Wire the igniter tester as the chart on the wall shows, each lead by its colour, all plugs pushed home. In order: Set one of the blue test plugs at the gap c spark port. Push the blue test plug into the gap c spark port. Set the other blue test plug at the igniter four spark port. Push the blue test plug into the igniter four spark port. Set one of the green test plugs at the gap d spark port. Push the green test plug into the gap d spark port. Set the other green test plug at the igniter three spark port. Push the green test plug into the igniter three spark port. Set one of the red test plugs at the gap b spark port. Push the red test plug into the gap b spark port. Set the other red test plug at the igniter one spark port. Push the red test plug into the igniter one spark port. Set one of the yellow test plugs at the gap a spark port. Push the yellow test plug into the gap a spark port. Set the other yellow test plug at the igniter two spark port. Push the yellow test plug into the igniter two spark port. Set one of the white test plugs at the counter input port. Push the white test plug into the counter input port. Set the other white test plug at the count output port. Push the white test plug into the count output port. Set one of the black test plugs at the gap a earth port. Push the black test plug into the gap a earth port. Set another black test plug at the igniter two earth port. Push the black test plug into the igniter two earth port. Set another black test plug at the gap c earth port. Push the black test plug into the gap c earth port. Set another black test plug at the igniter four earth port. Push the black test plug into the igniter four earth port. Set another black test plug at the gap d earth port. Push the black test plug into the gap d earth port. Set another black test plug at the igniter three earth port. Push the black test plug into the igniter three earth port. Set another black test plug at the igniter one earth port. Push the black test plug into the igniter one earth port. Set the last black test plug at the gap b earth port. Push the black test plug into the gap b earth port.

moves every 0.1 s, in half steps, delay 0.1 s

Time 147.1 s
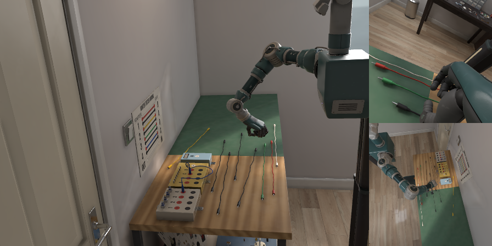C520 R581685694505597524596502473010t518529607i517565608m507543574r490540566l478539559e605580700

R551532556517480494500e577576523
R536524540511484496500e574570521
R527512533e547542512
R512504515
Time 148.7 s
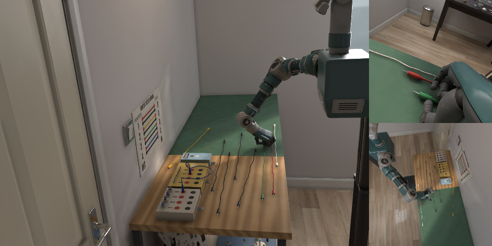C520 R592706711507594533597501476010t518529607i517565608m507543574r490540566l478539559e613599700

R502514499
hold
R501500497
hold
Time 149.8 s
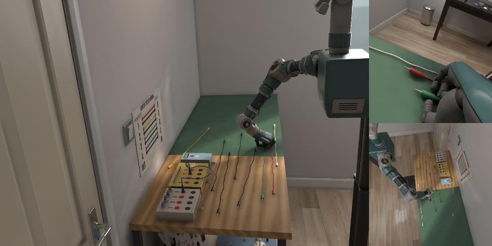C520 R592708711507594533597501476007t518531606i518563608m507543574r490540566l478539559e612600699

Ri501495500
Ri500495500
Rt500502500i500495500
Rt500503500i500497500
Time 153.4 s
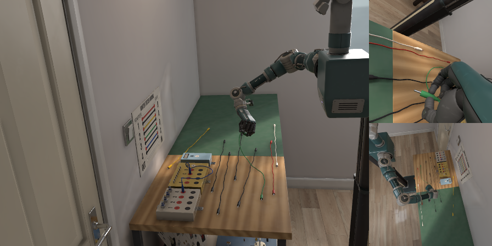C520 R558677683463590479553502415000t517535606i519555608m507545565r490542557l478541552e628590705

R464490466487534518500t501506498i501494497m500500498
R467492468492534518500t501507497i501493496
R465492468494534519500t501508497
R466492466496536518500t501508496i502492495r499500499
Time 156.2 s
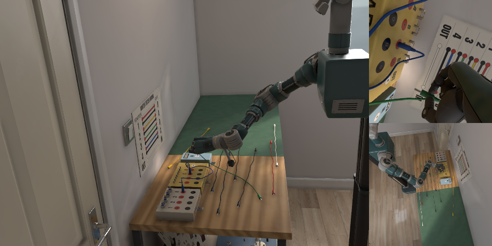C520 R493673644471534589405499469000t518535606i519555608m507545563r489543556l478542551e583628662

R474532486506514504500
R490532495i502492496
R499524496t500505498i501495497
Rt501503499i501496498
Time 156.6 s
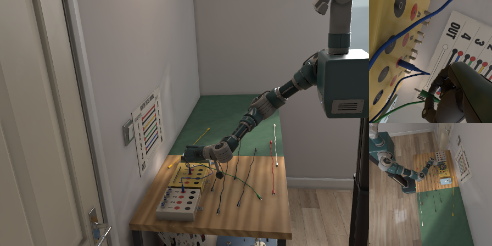C520 R489680642478531593402497478000t518535606i519555608m507545563r489543556l478542551e580631653

R501502497m500500501r500500501l500499501
Rm500500502
Rt500504498r500499501
R501502497499500498500
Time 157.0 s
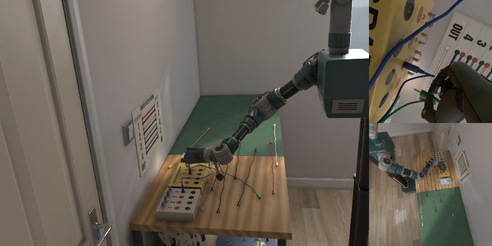C520 R488680642478531593403497478000t518535607i519555608m507545564r490543557l478541552e580631652

R502514495502500495500
R502526495504500492500
R502528495
R501524497501500497500
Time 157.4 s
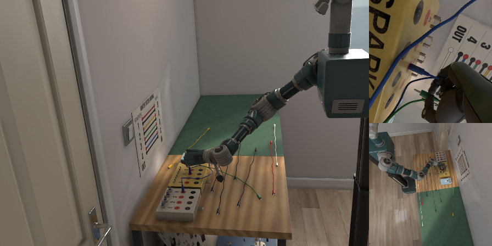C520 R489684641479531593402501478000t518535606i519555608m507545565r490542557l478541552e580632650

R501520497
R501514497
R503510497
R503508497
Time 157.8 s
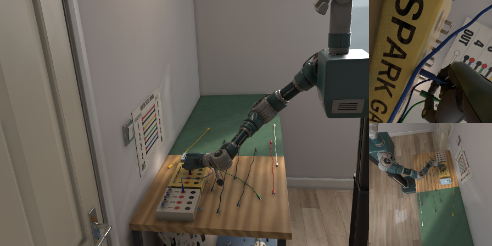C520 R488688641479530593403502478000t518535606i519555608m507545565r490542557l478541552e580634648

hold
hold
hold
R502500499
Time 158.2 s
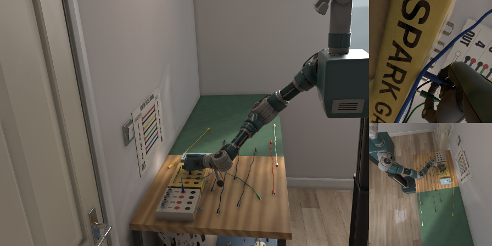C520 R488689641479531593403502478000t518535606i519555608m507545565r490542557l478541552e580634647

hold
Rr500500501l501500501
Rt500506497i501494496
Rt501511495i502490494
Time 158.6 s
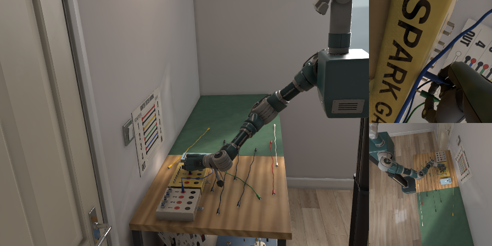C520 R488689641479531593403502478000t518535606i519555608m507545565r490542558l478541553e580634647

R503500497t502516491i503485490r500501499l500500499
R503504497t501514493i502487492m500500499r500501498l500501499
R503508497t502515491i502484489
R504508499t502517490i503483489m500500498l500501499
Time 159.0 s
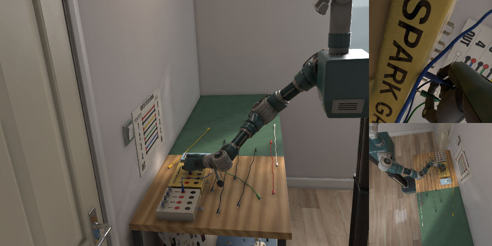C520 R488689641479531593402502478000t517536606i519555609m507545564r490543557l478542552e580634647

R504510499t503519488i504482487
R504510499
R503508497
R503508497r500500499
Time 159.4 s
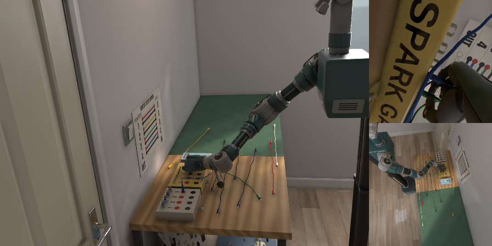C520 R488690641479531593402502478000t516536606i519555609m507545563r490543556l478542551e580634646

hold
hold
R504506499
hold
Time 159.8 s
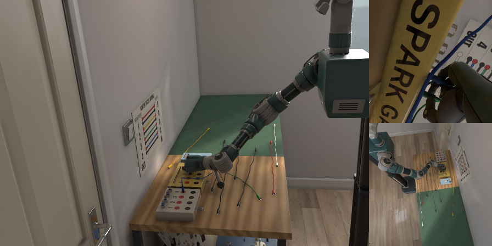C520 R488690641479531593402502478000t516536606i519555609m507545563r490543556l478542551e580635646

hold
hold
R504498499t504518489
R504492499t503514492i503487491m500500502r500499502l500499501
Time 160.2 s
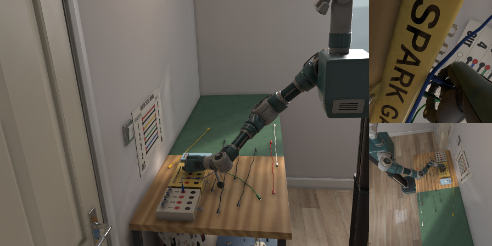C520 R489690641479531593403502478000t516536606i519555609m507545563r490543556l478542551e580635646

Rt502504497i501497496m500498507r500498506l501497503
R504490499t501498500i500505499m499499507l501498505
R502480499493500503500t500497500i499506499m499499506r500499508
R501472502487500505500t500496500i499506500l500500503
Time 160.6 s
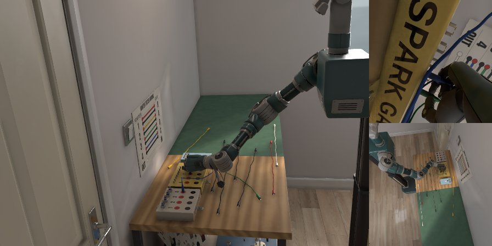C520 R489688641479534592402500478002t518534606i518560607m506543571r490540564l478540556e581634648

R501478502489500504500i499503500m500500502r500499503
Rt500499500i500500501m500500502r500500501l500500502
Ri500499500m500500502
Rt499502500i500498500m500500502l501499502
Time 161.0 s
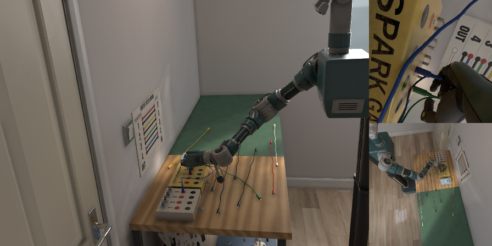C520 R489686642479537591403498478005t518532606i518562608m506543573r490540566l478540558e581633651

Rt500505501i501495500
Rt500504500
Rt500503500i500495500l500500501
Ri500495500
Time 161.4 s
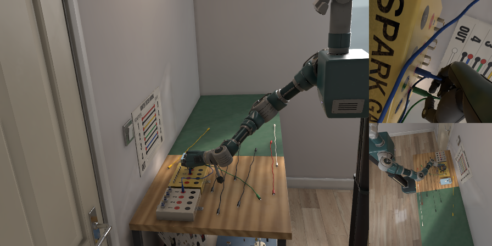C520 R489686642479536591403498478000t518537606i518556608m506543574r490540566l479539559e581633651

Rt500501500i501495500
Rt500497500i500499499
Rt501504497i501494496m500500499r500500499l500500499
Rt502514492i503486491m500500497r500500497l501500497
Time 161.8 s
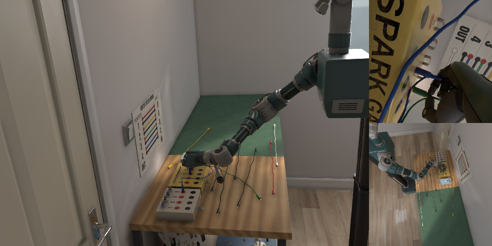C520 R489686642479536591403498478000t518536606i519554608m506543574r490540566l478539560e581633651

Rt503519488i504483488
Rt502518490m500500497r500500497l501501497
Rt502516491i503485490m500500497r500500497l501501497
Rt501512494i502489493m500500497
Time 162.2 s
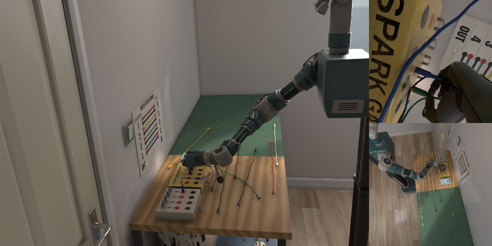C520 R489686642479536591403498478000t518538606i519553608m506543569r490540561l479540555e581633651

Rt501508496i502492496m500500497r500500497l500500498
Ri501491495m500500497l500500498
Rt501510494i500489493m500500497r500501497l500500498
Rt500512493i497488491m500500497l500501498
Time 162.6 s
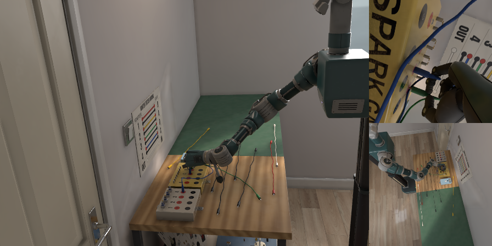C520 R488686642479536591403498478000t518538606i523553609m506543565r490541558l479540553e581633651

Rt501515491i498486489m500501498r500501498
R503506497t502516491i501483488m500501498l500501499
R503508497t502512493i502487491r499501498l500501499
R503512497t503512494i503488492m500501499
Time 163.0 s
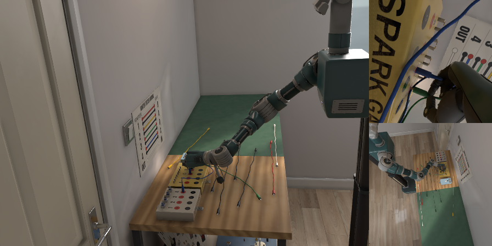C520 R489687642478536591403498478000t516538606i519553608m506544563r490542556l478541551e581633651

R504516499t503514493i503486491r500501499l500501499
R504520499t504515491i504485489r500502499
R506522500t505517490i504483488e497502493
R506524500t505518489i504482487
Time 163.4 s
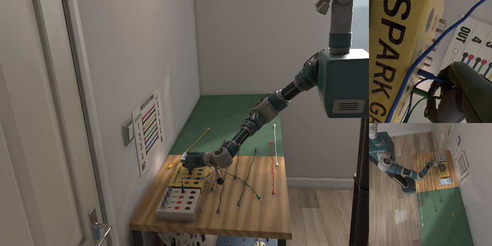C520 R488688641478536591403497478000t515538606i519553608m506545563r490543555l478542551e581634650

R507528502
hold
hold
hold
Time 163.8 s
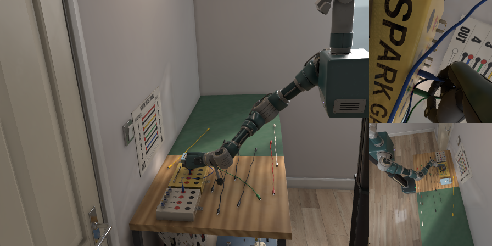C520 R488688642478536591403496478000t515538606i519553608m506545563r490543555l478542550e580633649

R509524501
R509520501
R509522501
R509524501
R511528500
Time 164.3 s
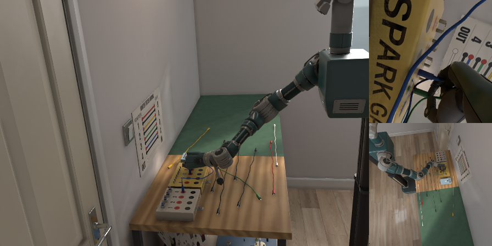C520 R488688642478536591403497478000t515538606i519553608m506545563r490543555l478542550e581633650

R511532500
R511536500
R509538501
hold
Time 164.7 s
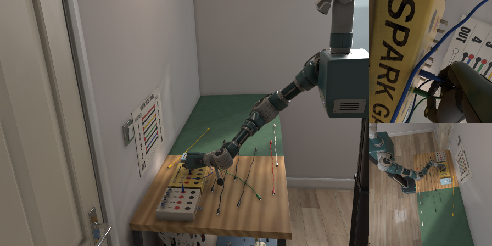C520 R489688642478536591403496478000t515538606i519553608m506545563r490543555l478542550e581634649

hold
R507524502i504483487
R507516502t504512493i503489492m500500502r500499502l500499501
R507508502t503500498i500501497m500499507r500498506l501498506
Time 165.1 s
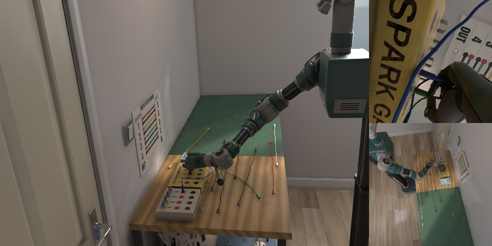C520 R489688642478536590403497478000t515538606i519553608m506545563r490543556l478542551e581634650

R506500500t503492502i499510500m500500507r500497509
R507490491t502490501i498511500m500499509l501498507
R508476482t501490502i499511501r500499505
R510458471t500496500i500504500
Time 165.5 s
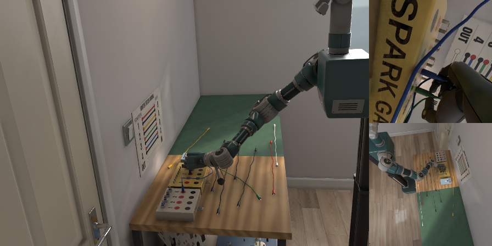C520 R490687640479537590403498478009t518530606i518564608m506543573r490540565l479539558e581634651

R511448466500502500500l500500501
R515436460490502497500t500501500e488480513
R520428456478502493500
R536436454471504492500
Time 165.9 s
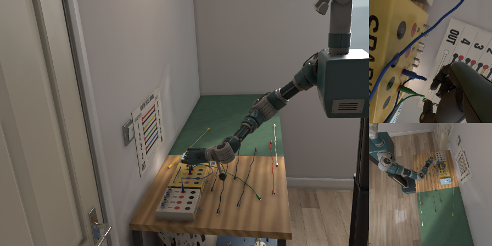C520 R492675632480544588402498479010t518529606i518565608m506543574r490540566l478539559e580630654

R555454452466504489500
R564472455464504490500
R564482459462506491500
R563490464463506492500
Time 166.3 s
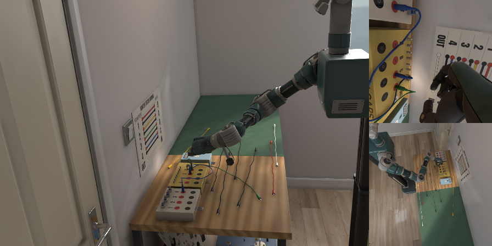C520 R503669624485563576402500481010t518529607i518565607m506543574r490540566l478539559e584632658

R561496464463506492500e529514519
R560500467463504492500
R561500469463504492500
R562504471463506492500
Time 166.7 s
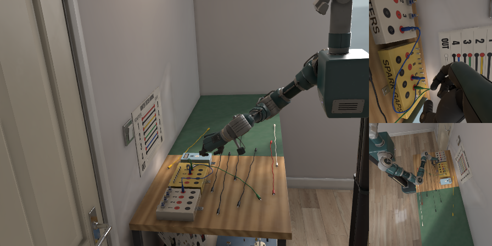C520 R517669615491584554401500484010t518529607i518565607m506543574r490540566l478539559e591635662

R559506469461506493500
R557510470462504495500
R557514470464504494500
R560516471464504494500e551516522
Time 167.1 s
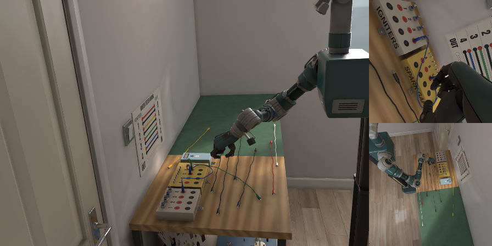C520 R529671609496596529401500488010t518529607i518565607m506543574r490540566l478539559e601640666

R559518469462504495500e554516525
R560522471462504495500e562516524
R560528471462504495500e570516521
R561532469462504495500e574512521
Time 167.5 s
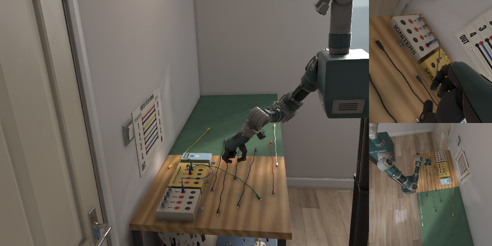C520 R540675603499600506401500490010t518529607i518565607m506543574r490540566l479539559e613644670

R563538468462504495500e578510520
R563544470463506497500e582508519
R563550470465504498500
R554548473471504498500
